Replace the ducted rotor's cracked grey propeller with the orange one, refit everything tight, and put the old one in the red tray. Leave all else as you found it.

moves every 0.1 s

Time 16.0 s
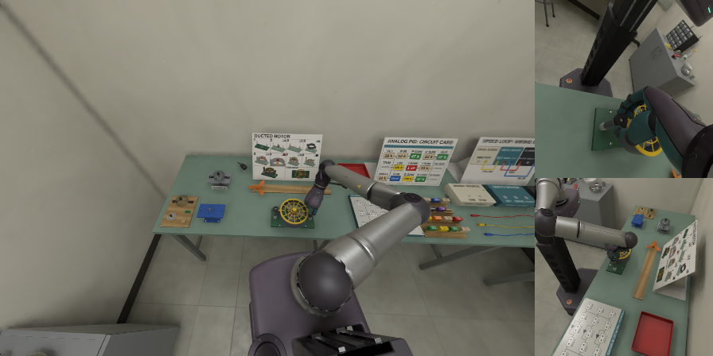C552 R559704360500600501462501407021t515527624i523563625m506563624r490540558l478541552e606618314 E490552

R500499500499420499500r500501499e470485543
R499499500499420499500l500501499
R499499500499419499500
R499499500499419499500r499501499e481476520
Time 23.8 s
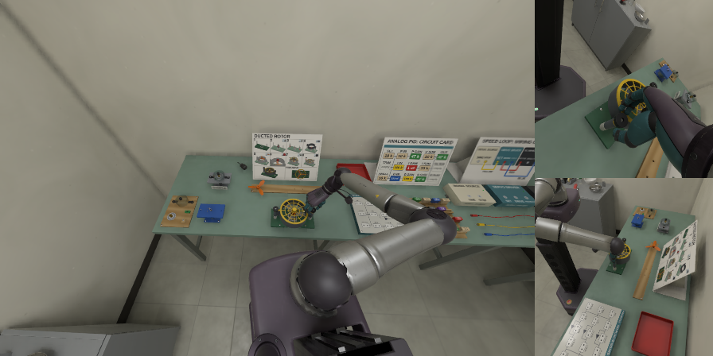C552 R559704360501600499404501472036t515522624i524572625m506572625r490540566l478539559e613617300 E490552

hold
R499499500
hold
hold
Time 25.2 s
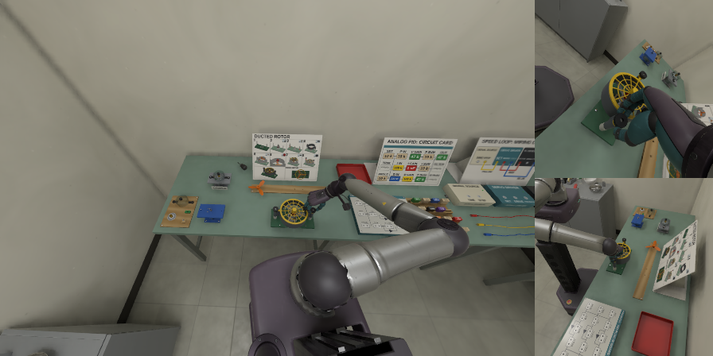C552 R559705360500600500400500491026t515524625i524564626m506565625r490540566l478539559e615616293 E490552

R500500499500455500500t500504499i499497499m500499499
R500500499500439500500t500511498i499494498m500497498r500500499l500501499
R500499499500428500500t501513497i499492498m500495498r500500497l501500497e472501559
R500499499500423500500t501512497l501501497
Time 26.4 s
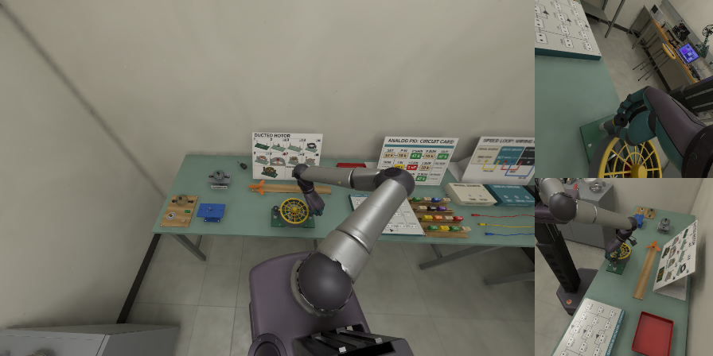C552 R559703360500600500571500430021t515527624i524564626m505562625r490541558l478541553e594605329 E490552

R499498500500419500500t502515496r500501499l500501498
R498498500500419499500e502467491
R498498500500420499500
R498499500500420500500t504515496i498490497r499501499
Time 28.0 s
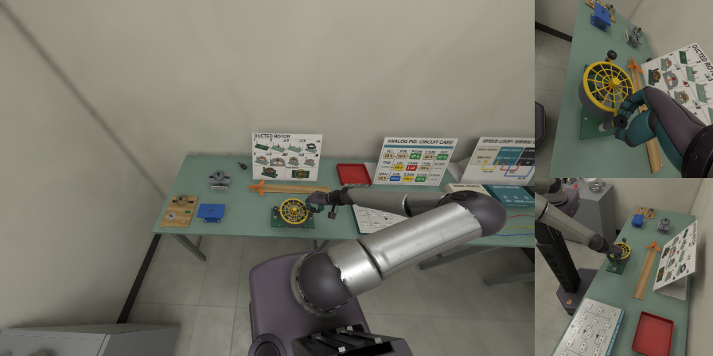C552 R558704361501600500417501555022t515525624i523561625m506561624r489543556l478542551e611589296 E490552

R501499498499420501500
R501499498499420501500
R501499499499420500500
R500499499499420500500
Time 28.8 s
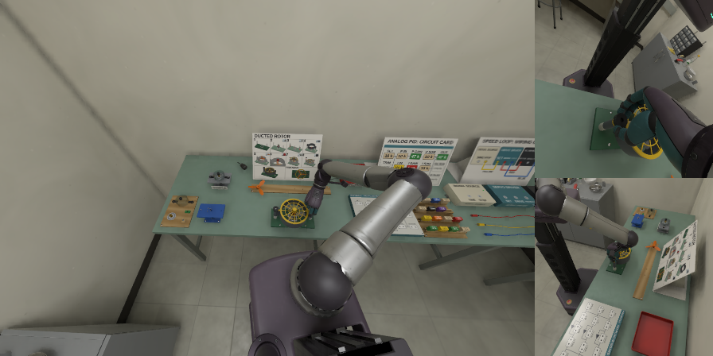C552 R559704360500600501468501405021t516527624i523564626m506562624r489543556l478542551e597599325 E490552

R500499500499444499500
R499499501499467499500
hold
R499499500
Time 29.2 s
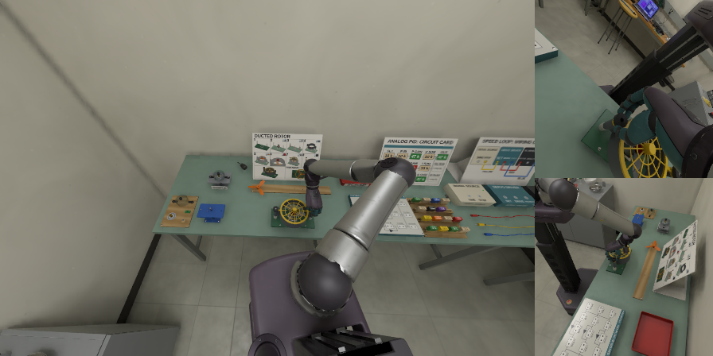C552 R559704360500600500515500401021t516527624i523564626m506563625r489543556l478542551e590597331 E490552

hold
Rt499515495
Rt499511497i499491497m500496499
Rt500504499i500497499m500498499
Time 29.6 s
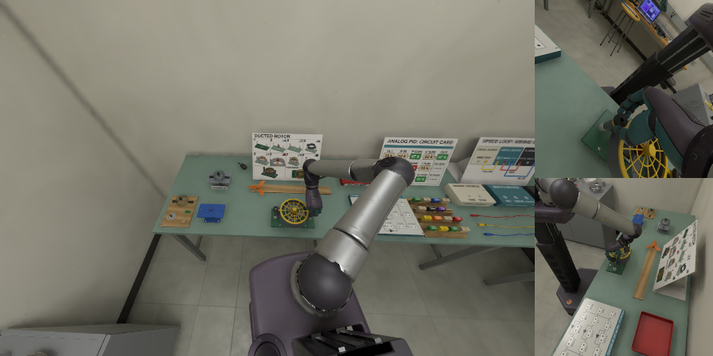C552 R559704360500600500517500402021t515527624i523564626m506563625r489543556l478542551e590597331 E490552

R499499500500503500500t501499500i500501500m500501500
R499499500501513500500t501497500i500503500m500503500e507505495
R499499500501526500500t501495500i499505500m500504500
R499500499501544500500t500495500i499507499m500507500r500500503l500498504
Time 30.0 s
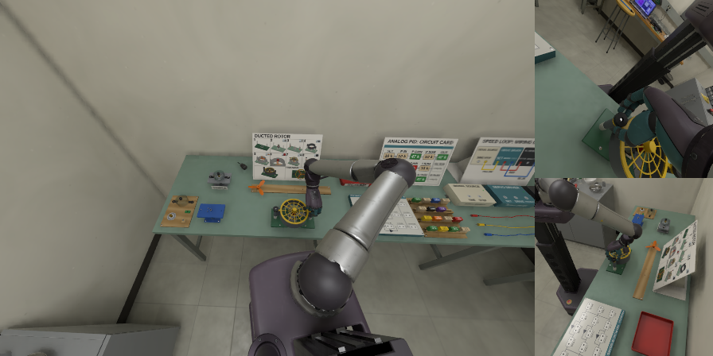C552 R559704360501600500511500401027t516525624i524567626m506566625r489543556l478542551e591598330 E490552

R500500498500561500500t499498500i500505499r500499504l500499503e529508471
R500500498500572501500i501502500r500498507l501498506
R500499499500578501500m501501500l501500503
R500499499500580501500i500499500r500501503l500500503e538499446
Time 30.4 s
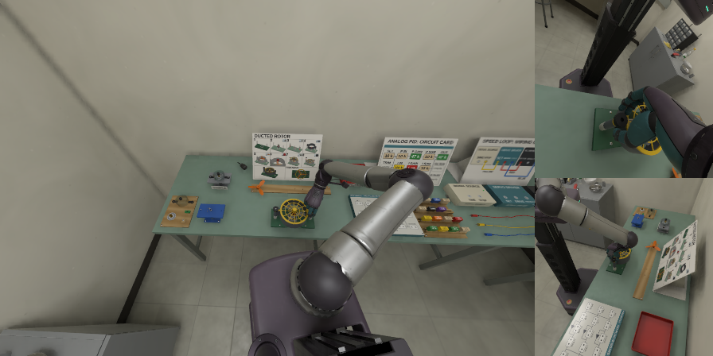C552 R559704360501600500443501418036t515522624i524573626m506572625r490541563l478540556e600600320 E490552

R500499499500581501500r500500502l500500502
R499499499500581501500
R499499499501581501500
R499498499501581501500r500499501l501500501
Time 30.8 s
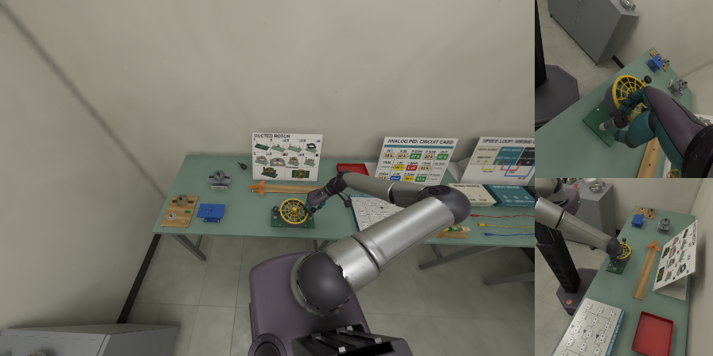C552 R559704360501600500401501489035t515522624i524572625m507572625r490541565l478540558e609596304 E490552

R500498499501581501500
R500498498501581501500
R500498498501581501500
R500499499501581501500
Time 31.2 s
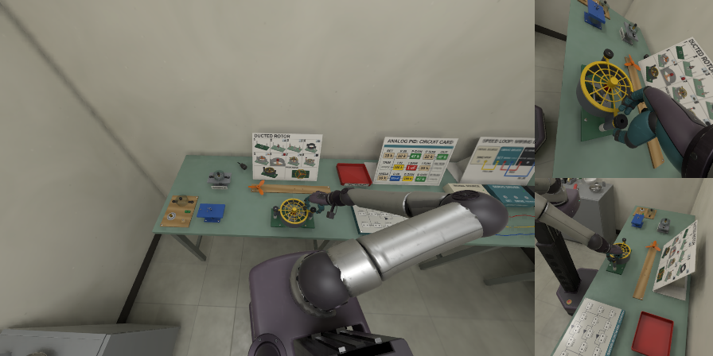C552 R558704361500600499427501568035t515522624i524572625m507572625r490540566l479540559e609585295 E490552

R500499499501582500500e470469539
R502499498500582499500
R503499496500581498500e470497553
R504500495499581498500t501502500e472511554
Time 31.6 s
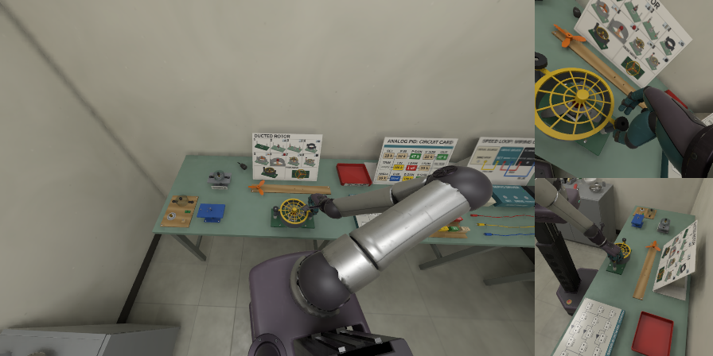C552 R558703362498600500494500600037t514520624i524572625m507572625r490540566l479540559e601578308 E490552

R503500494499581498500t501503500e474523553
R502500494498581498500t500501500e475529550
R500500494498580498500t500501500e477534545
R499500494498580498500e481536538
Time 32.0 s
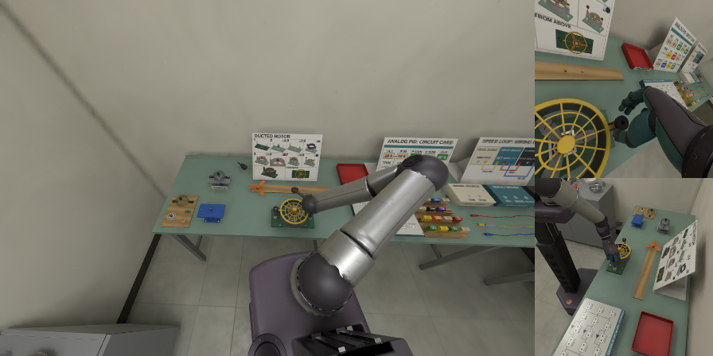C552 R560704362498600501572500569036t515521624i524572625m507572625r490540566l479540559e595586322 E490552

R498500494498580499500e484537531
R497500495498581499500e489537524
R497499496498581500500e496537515
R496499497498581500500e500535509
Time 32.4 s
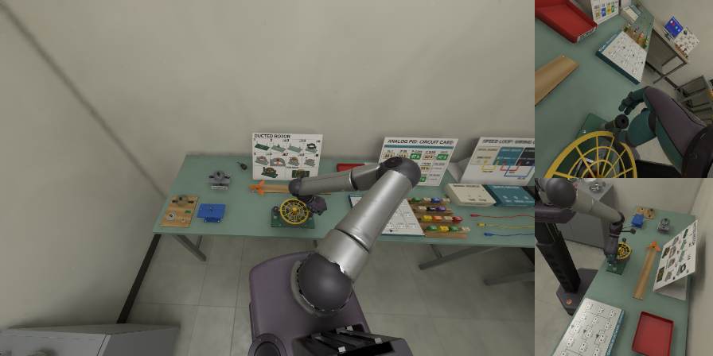C552 R560704361500600501598500480035t515522624i524572625m507572625r490540566l479540559e591596330 E490552

R497499497499580500500e505533502
R497499497499580500500
R498499498499580500500
R499499499499580501500e522525480
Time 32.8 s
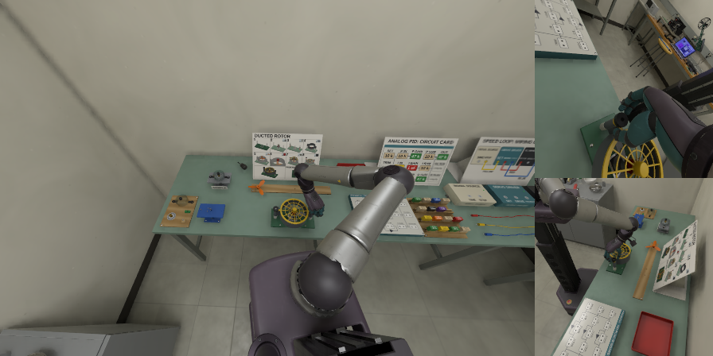C552 R559703360501600501549500413035t515522624i524572625m507572625r490540566l479540559e594605329 E490552

R499499499500581501500
R500499499500581501500
R500499499500581501500
R500499499500581501500e536512447
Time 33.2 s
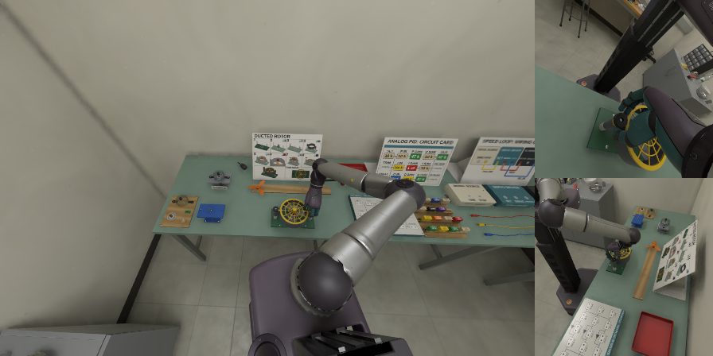C552 R559704360501600501466501406035t515522624i524572625m507572625r490540566l479540559e602611319 E490552

R499499500500581501500
R499499500500581501500
R499499500500577501500
R500498499500557501500
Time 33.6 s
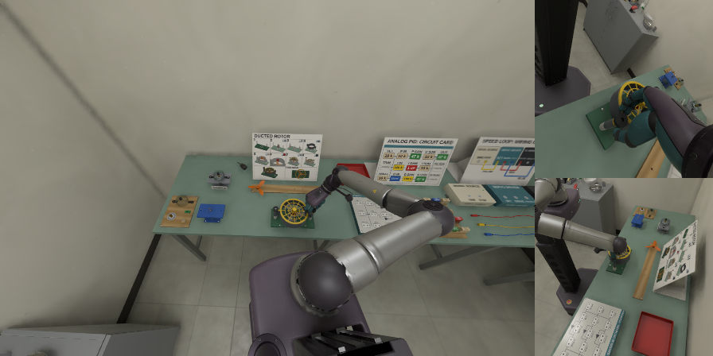C552 R559704360501600500407501463035t515522624i524572625m507572625r490540566l479540559e612612302 E490552

hold
R499499499501515501500
hold
hold
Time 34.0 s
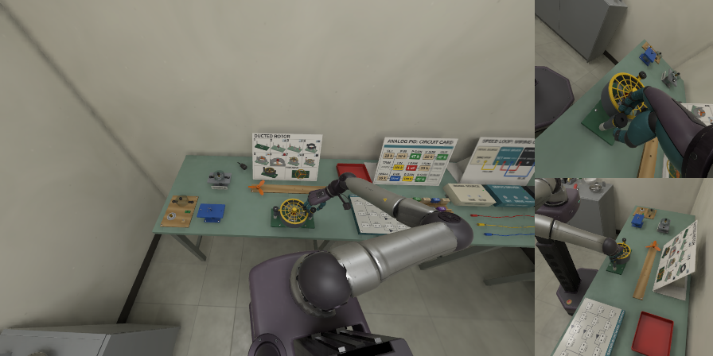C552 R559704361500600499400500491035t515522624i524572625m507572625r490540566l479540559e615611295 E490552

hold
Rt500505500i500496500m500495500
hold
Rt500504500i500496500m500495500
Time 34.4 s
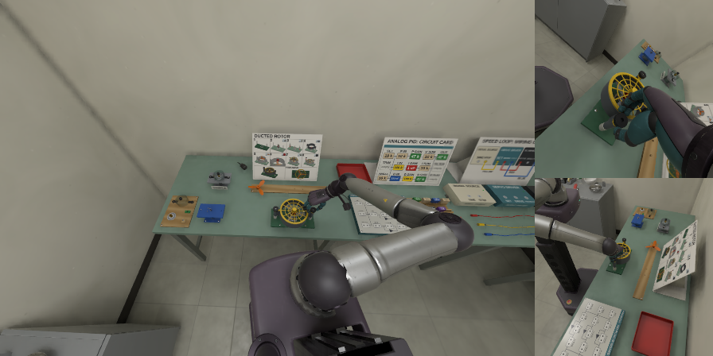C552 R559704360500600500400500492029t515525624i524569625m507568625r490540566l479540559e615611294 E490552

R499499499500498500500t500499500i500496500m500495500
R499499499500488500500i500496500m500495500
R499500499500475500500i500495500m500495500
R499500499500455500500i500498500m500501500
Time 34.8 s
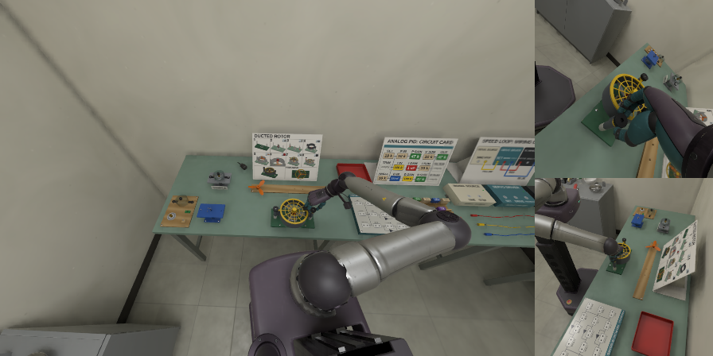C552 R559704361500600500402500483025t515524624i524565626m507564626r490540566l479540559e614612297 E490552

R500500499500439500500t500506499i500498499m500498499
R500500499500428500500t501512498i499496499m499495498r500501498l500500498
R500499500500423500500t501517496i499492498m499492497r500500497e466500560
R499499499500421499500m500492497l501500497
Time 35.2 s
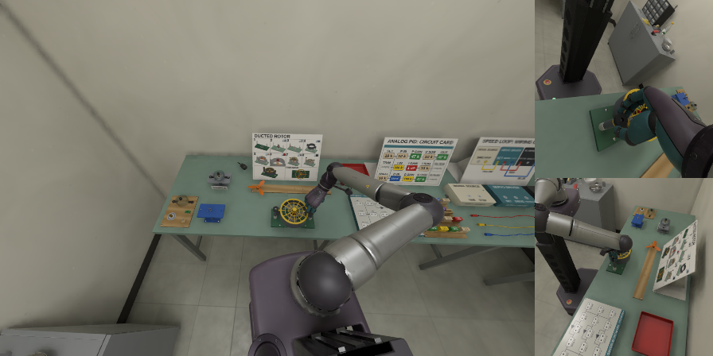C552 R559704360500600501435500424022t515527624i524565626m506563625r490540564l479540558e607612312 E490552

R499499499499420499500t501516496i499489497m500491497r500500497
R499499499499420499500r500500497l501501498e467488541
R499499500499420499500t501516495i498490497l500500498
R500499500500420499500r500501497l500500498
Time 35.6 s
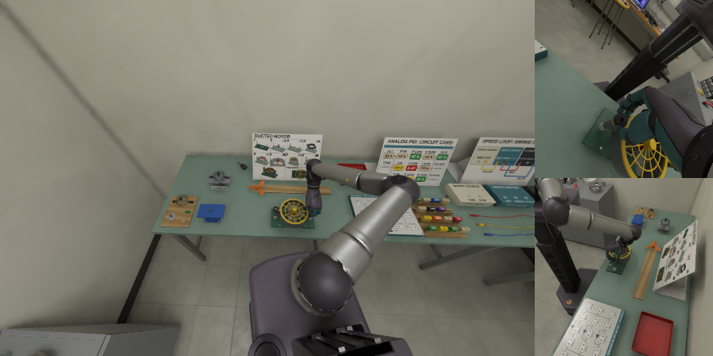C552 R559704360499600500515500401021t516527624i524564626m506563625r490540561l479540555e597609326 E490552

R499499500500419499500
R499499500500419499500r500501497l500501498e484474512
R499499500500419499500
R499499500500419500500
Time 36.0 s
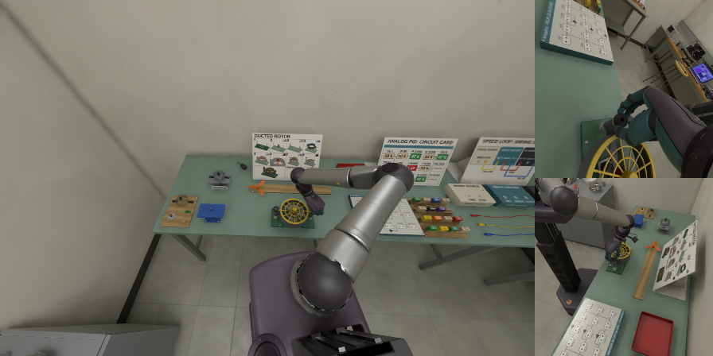C552 R560704360500600500585500447021t515527624i524564626m506563625r490541557l478541552e592601331 E490552

R499499500500419500500r500501499l500501499e500466491
R498499500500419500500
R498499500500420500500e511465476
R498498499500420500500r500501499l500500499
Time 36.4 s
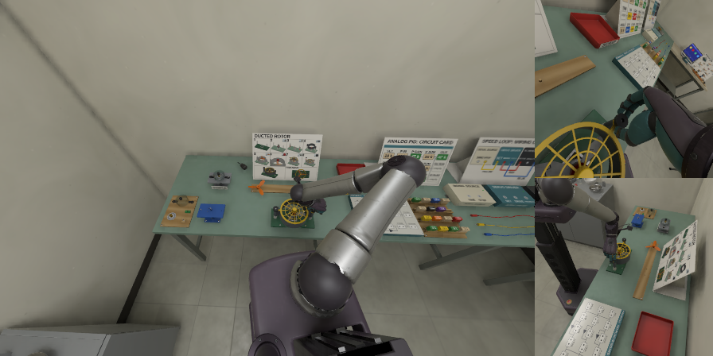C552 R560704361500600500596500529021t513527624i523563625m506563625r490542557l478542551e592591327 E490552

R497498499500420500500e518465461
R497498498500419500500
R497498498500419500500t503518495i499493498e523472449
R497498498500419501500
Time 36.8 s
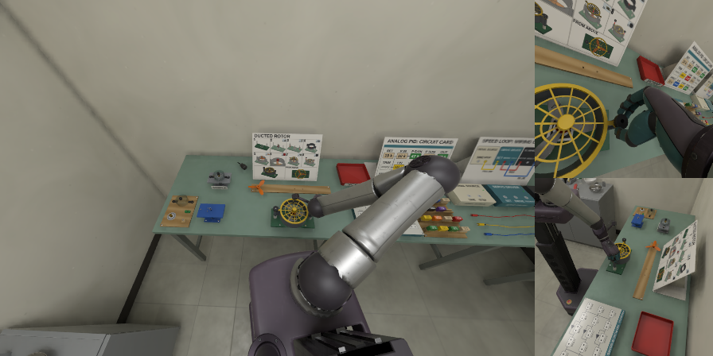C552 R559703361500600500541500591022t513525624i523562625m506562625r490543556l478542551e597580315 E490552

R497499497500419501500
R498499497500419501500
R499499496500419500500t505520495i500495498m500494497
R500499496500419500500e533540460
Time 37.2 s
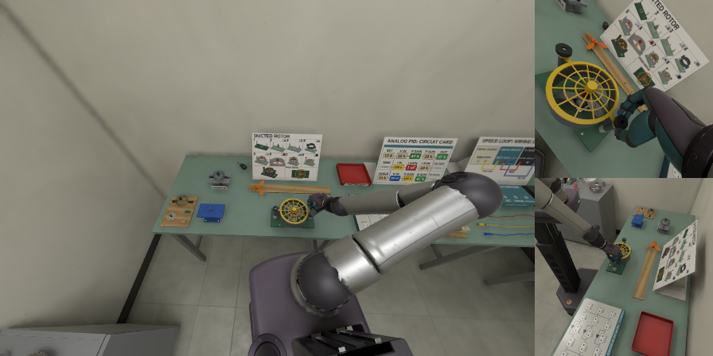C552 R558703362500600500457500590022t513524624i523561625m506561625r490543556l478542551e605579300 E490552

R501499496500419500500
R501499497500420500500
R501498497500420501500
R501499498499420501500
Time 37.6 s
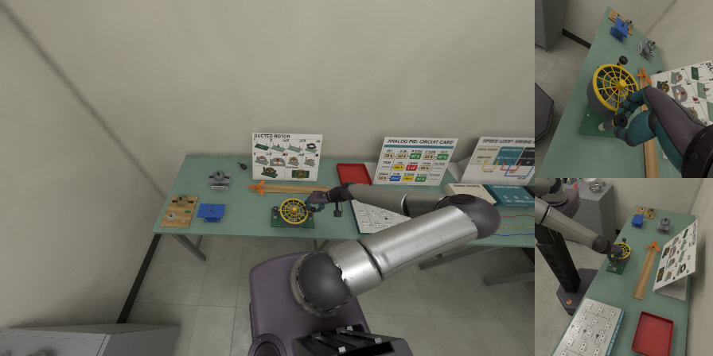C552 R559703361501600501403501526021t516526624i524563625m506561625r490543556l478542551e611593296 E490552

R500498498499420501500
R500498499498420501500
R500498499498420500500t500518495i498492498
R499497499498420500500
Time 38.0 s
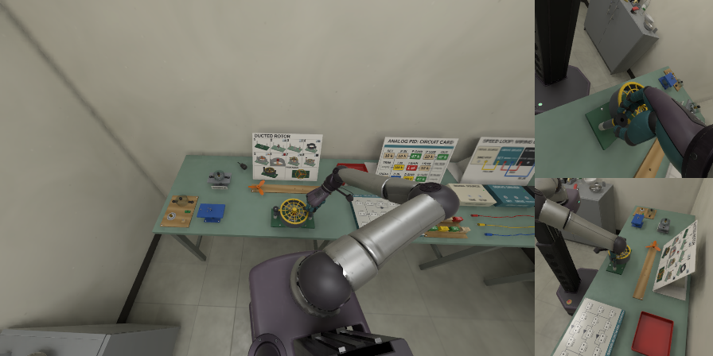C552 R559703360500600501417501444021t516527624i524564625m505562625r490543556l478542551e606600312 E490552

R499496499499420500500e462501552
R499496500499420500500e462495545
R499496500499424499500e465492537
R499497500499444499500
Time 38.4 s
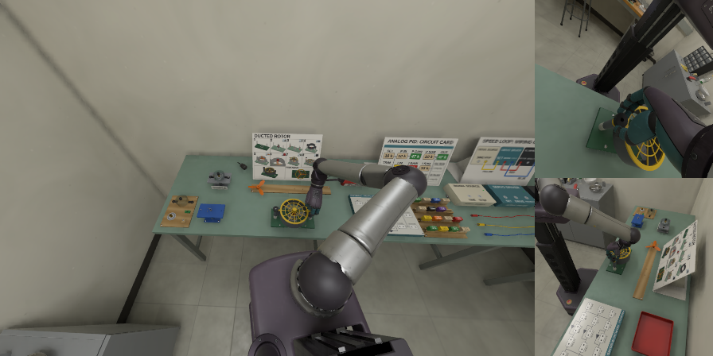C552 R559703360499600501488501401021t515528624i524564625m505563625r490543556l478542551e595599327 E490552

R499498500499467499500
hold
R499499499t500514496
Rt500511497i498493498m501493498
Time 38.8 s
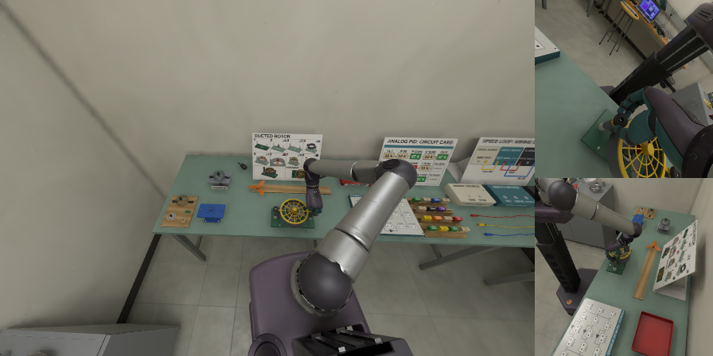C552 R559703360500600500516500401021t515528624i524564625m506563625r490543556l478542551e591598330 E490552

hold
R499498499500501500500
R499493499500507500500m500493497
R499485500500516500500
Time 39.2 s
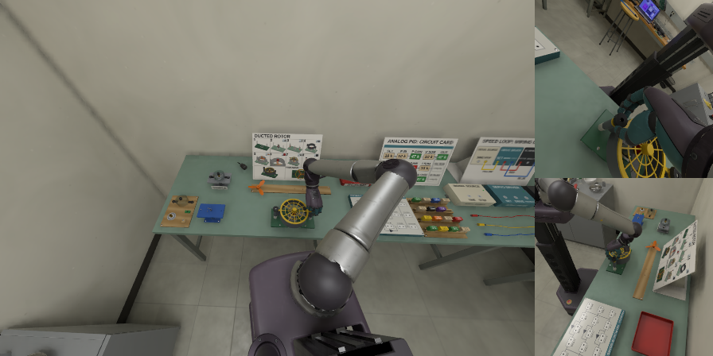C552 R559702360500600500516500401022t515527624i524564625m507563626r490543556l478542551e591598330 E490552

R500478499501534500500t500512497i499492498
R497474499501550500500i499493498e522489473
R482477497500562500500t501513497i499493498e525494470
R463483495500567501500t501515496i498492498m500493497
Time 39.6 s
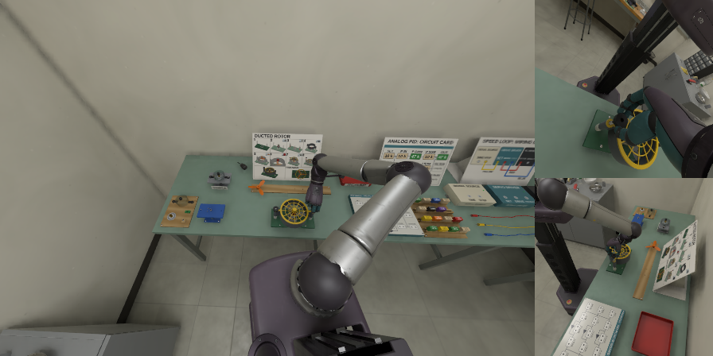C552 R558695360501600501472501404022t514527624i524564625m507563625r490543556l478542551e596595324 E490552

R443490494500570501500t501517496m500492497
R431494493500571501500t502518495i498491497
R423497492500571501500
R421498491500571502500i499491497
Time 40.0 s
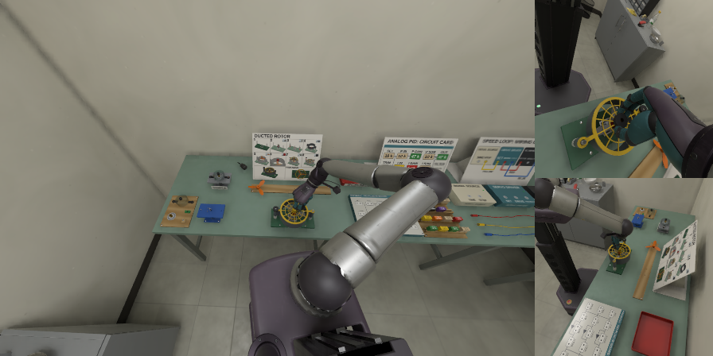C552 R542693359501600501420502440022t514527624i523564625m507563625r490543556l478542551e601591316 E490552

R422498491500570502500
R424498490500568502500
R427498490500564502500
R430498490501561502500
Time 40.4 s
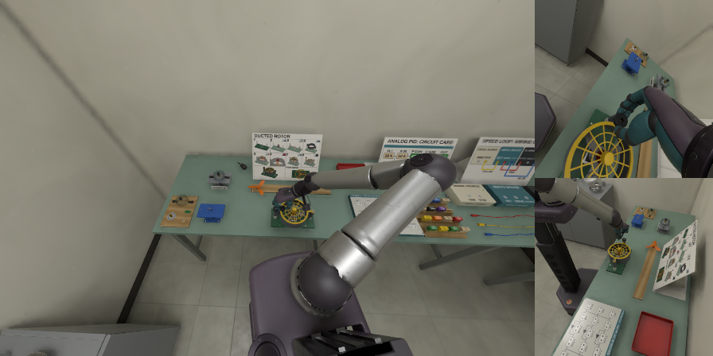C552 R516693357501600499402501518021t514527624i524564625m507563625r490543556l478542551e593578320 E490552

R434500491501559501500
R438503493502558501500e380463550
R441508494502558500500e378484546
R449523495502561499500e385517547
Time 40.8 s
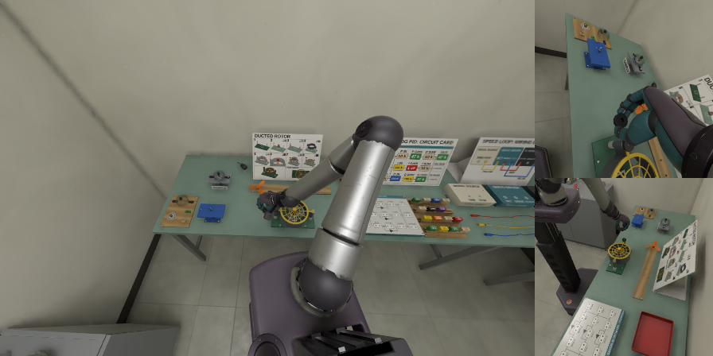C552 R495694355498600498431500572021t514527624i524564625m507563625r490543556l478542551e560566335 E490552

R457542494501565498500e393549549
R469559493501568497500e405576547
R480568493500569497500e420591538
R490567491500559496500e438588526
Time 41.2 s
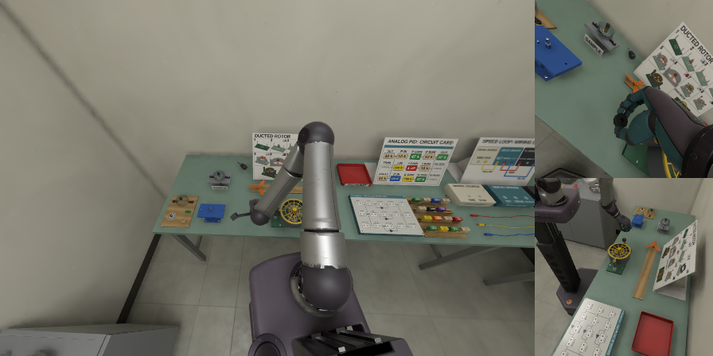C552 R484706355497600499485500599021t514527624i524564625m507563625r490543556l478542551e531583350 E490552

R497560492500545497500
R500547493500528498500
R501535495
R501524497t503516496i498492498m499492497
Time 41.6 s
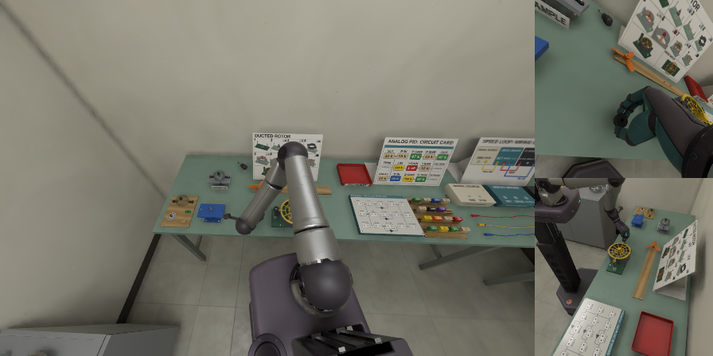C552 R482725354499600500533500594021t514527624i524564625m507563625r490543556l478542551e521603354 E490552

R501516498t503512497i498494498m499494497
R501509499
Rm500494498
Rt501513497
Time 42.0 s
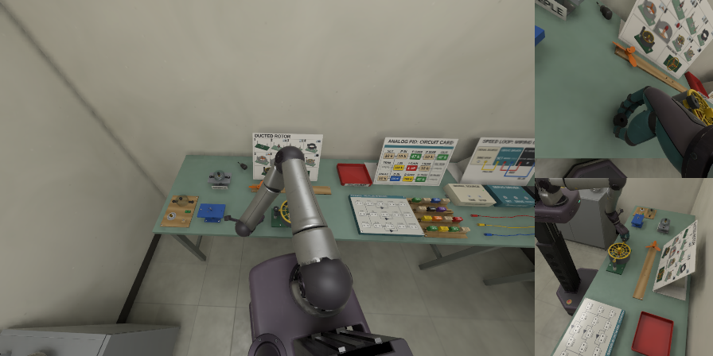C552 R482729353500600500535500594022t516527624i523564625m506562625r490543556l478542551e519607354 E490552

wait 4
R502500499
hold
Rt500513497
hold
hold
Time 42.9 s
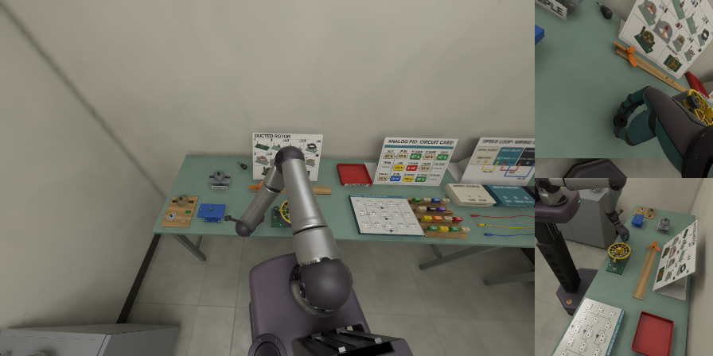C552 R482729353500600500534500594022t516527624i523564625m506562625r490543556l478542551e519607354 E490552

Rt500508498i500496499m500497498
Rt500501500i500499500m500499500
R502499500t500498500i500502500m500502500
Rt500496500i499504500m500504500
